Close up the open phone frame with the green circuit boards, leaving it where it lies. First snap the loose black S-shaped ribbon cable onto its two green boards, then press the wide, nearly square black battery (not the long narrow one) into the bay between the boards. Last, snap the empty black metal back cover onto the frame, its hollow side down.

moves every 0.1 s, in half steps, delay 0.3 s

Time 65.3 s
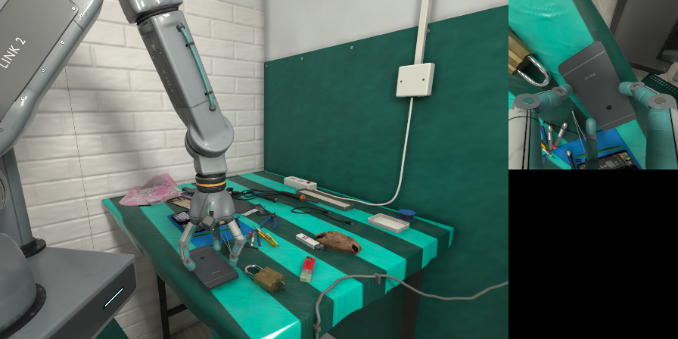C513 R473578377500600500410500543073t500457646i544526646m463517646e441446356

R497460521519540483500
R497466526522540482500
R495472529523540483500
R496476532522542485500
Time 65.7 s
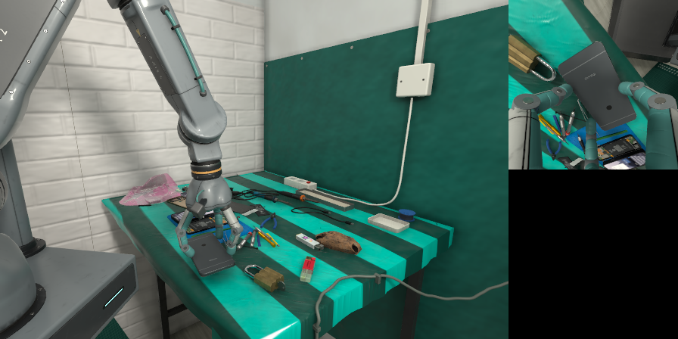C513 R473571379506600504417502556073t500457646i544526646m463517646e435442353

R495478536522544490500
R496480539521544496500
R497484542521544500500
R498488545519546504500
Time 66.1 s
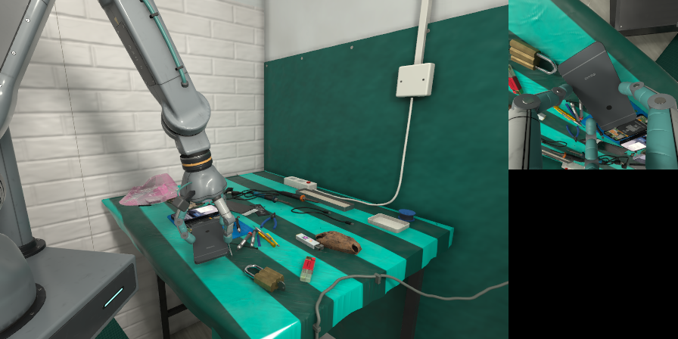C513 R473566384517598513432502574073t500457646i544526646m463517646e428438351

R498490545519546506500
R497494546517546510500
R498496547515546511500
R498500547514546512500
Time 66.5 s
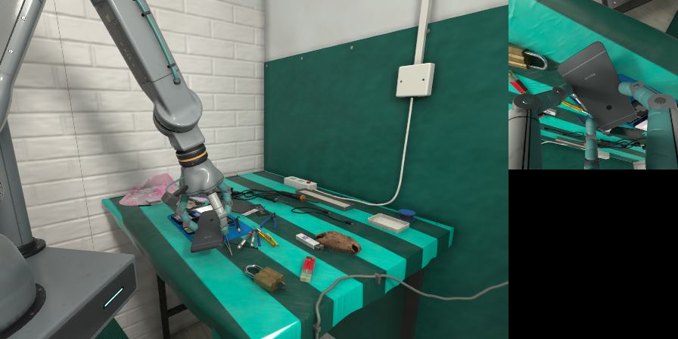C513 R473564391523596519452494588073t500457646i544526646m463517646e426438351

R497502546513546514500
R498506545509546517500
R499508543504546518500
R500512541497544521500
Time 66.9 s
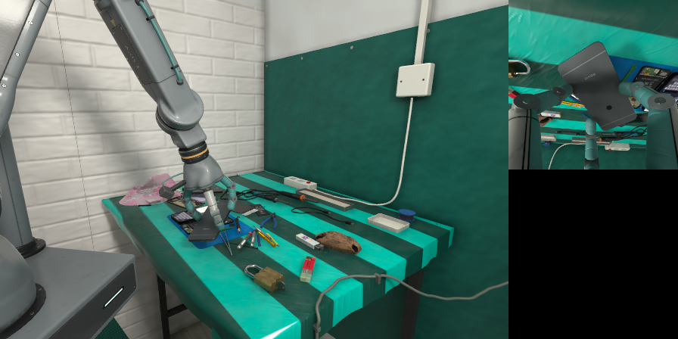C513 R472563398523595521473485595073t500457646i544526646m463517646e426439355

R501512539493542524500
R501516535488540525500
R501520531486540524500
R500524528484540523500
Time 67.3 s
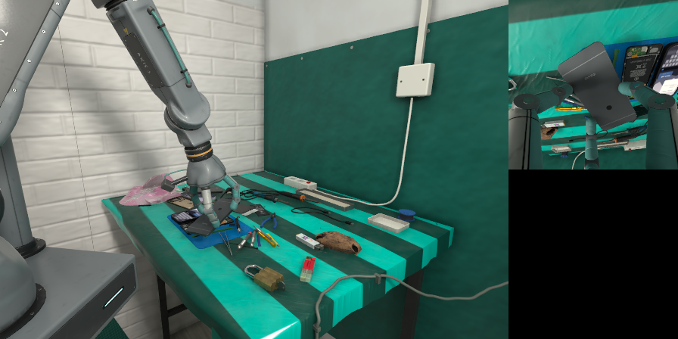C513 R472565406518597519503481598073t500457646i544526646m463517646e428441360

R501528523484538521500
R500528516486534517500
R500526509488528514500
R500518504
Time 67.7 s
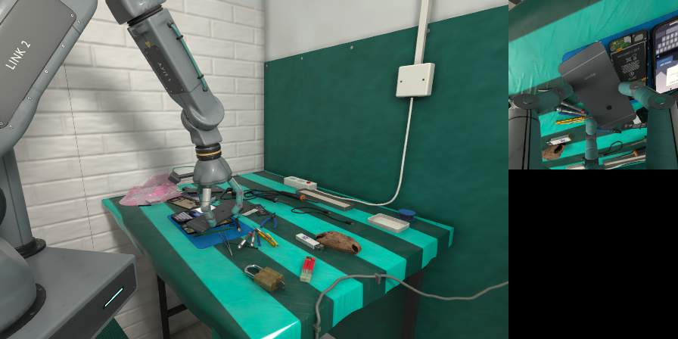C513 R472568411508599509527489596073t500457646i544526646m463517646e432446367

hold
hold
hold
hold
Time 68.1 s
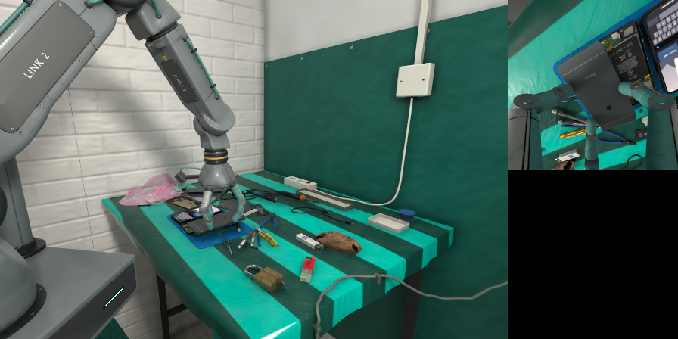C513 R472572413501600500543499591073t500457646i544526646m463517646e437451373

R488500514
R476500530500502500500
R463500548
R460502555
R462508550
